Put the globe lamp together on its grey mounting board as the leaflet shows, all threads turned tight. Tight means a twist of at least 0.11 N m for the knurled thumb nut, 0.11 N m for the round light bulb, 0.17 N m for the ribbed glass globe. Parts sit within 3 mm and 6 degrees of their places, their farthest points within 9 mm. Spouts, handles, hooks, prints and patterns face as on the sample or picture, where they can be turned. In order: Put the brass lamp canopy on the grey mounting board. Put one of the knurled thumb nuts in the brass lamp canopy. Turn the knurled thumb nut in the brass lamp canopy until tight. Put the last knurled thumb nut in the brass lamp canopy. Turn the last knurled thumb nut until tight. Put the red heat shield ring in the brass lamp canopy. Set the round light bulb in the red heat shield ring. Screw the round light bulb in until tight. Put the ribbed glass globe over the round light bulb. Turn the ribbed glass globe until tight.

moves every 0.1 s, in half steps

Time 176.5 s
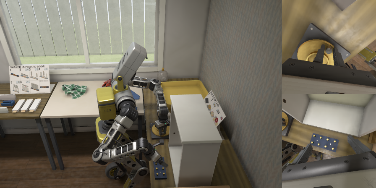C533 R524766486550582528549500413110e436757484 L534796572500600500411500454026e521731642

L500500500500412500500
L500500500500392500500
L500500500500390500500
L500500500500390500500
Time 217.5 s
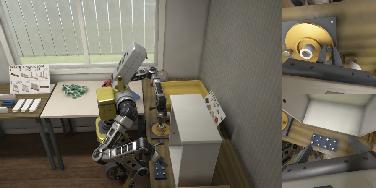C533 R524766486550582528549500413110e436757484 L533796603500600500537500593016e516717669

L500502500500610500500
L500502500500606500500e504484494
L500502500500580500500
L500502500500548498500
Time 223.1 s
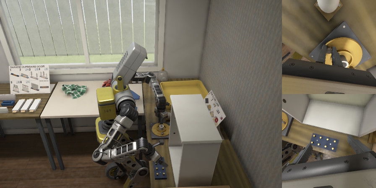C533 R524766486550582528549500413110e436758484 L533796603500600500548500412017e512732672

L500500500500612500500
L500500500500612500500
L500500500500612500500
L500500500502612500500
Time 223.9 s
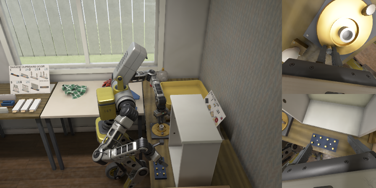C533 R524766486550582528549500413110e436758484 L533796603500600500409500459017e514725671

L500500500502612500500
L500500500502612500500
L500500500502612500500e506482494
L500500500502612500500
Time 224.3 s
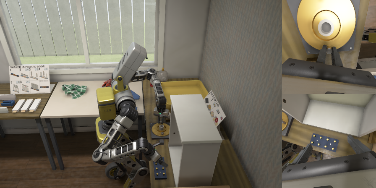C533 R524766486550582528549500413110e436758484 L533796603500600500408500539017e515722670

L500500500500612500500
L500502500500612500500
L500502500500612500500
L500502500500612500500e504480496
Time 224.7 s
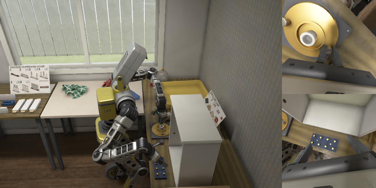C533 R524766486550582528549500413110e436758484 L533797603500600500467500594017e516720670

L500502500500610500500
L500502500500610500500
L500502500500612500500
L500502500500612500500
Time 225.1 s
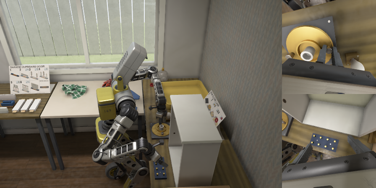C533 R524766486550582528549500413110e436758484 L533797603500600500546500589017e516716669

L500502500500612500500
L500502500500606500500
L500502500500580500500
L500502500500548500500
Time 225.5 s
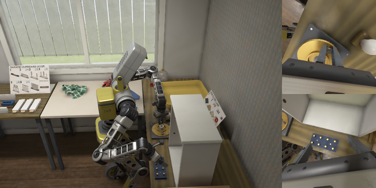C533 R524766486550582528549500413110e436758484 L533797603500600500591500541017e517715668

L500502500500522500500
hold
hold
L500502500500498500510
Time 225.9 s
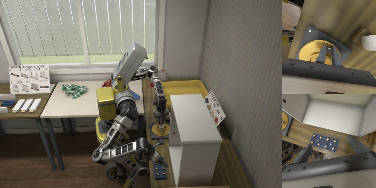C533 R524766486550582528549500413110e436758484 L533797603500600500594500535023e517715668

L500500500500498500509
L500498500500492500500
L500498500500454500500
L502500500500412500500
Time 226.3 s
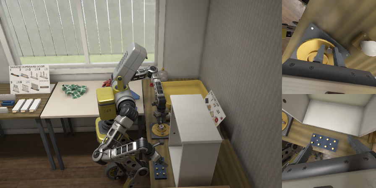C533 R524766486550582528549500413110e436758484 L532796603500600500583500556026e517715668

L502500500500392500500
L500500500500388500500e498506504
L500500500500388500500
L504500498500388498500
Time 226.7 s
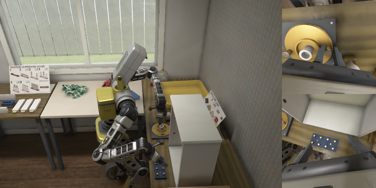C533 R524766486550582528549500413110e436757484 L532797603499600500516500599026e516717669

L506500498500388498500
L500500500500388498500
L502500500500388498500
L504500498498388498500e498508502
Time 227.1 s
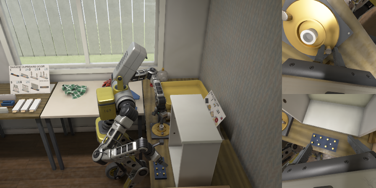C533 R524766486550582528549500413110e436757484 L533797603500600500438500579026e516720670

L504500498500388498500
L500500500500388500500
L500500500500388500500
L500500500500388500500
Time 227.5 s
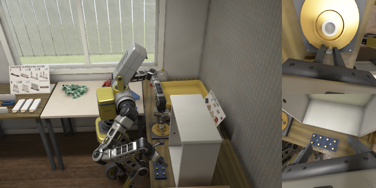C533 R524766486550582528549500413110e436758484 L533797603500600500400500508026e515722670

L498500500500388500500
L500500500500388498500
L500500500500388498500e498510500
L500500500500390500500
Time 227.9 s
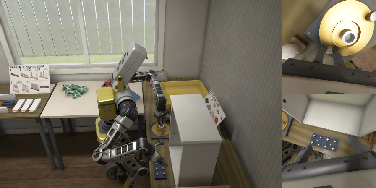C533 R524766486550582528549500413110e436758484 L533796603500600500427500432026e514725671

L500500500500390500500
L500500500500388500500
L502500498500388498500
L506500498500388498500
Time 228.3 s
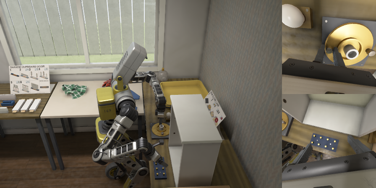C533 R524766486550582528549500413110e436758484 L532797603500600500500500400026e513729671

L502500498500388500500
L500500500500388498500e496514500
L504500498500388498500
L506500496500386498500
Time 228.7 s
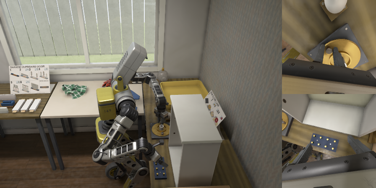C533 R524766486550582528549500413110e436758484 L533797603500600500573500432026e512733672

L500500500500388500500
L500500500500394500500
L500500500500420500500
L500500500500452500500
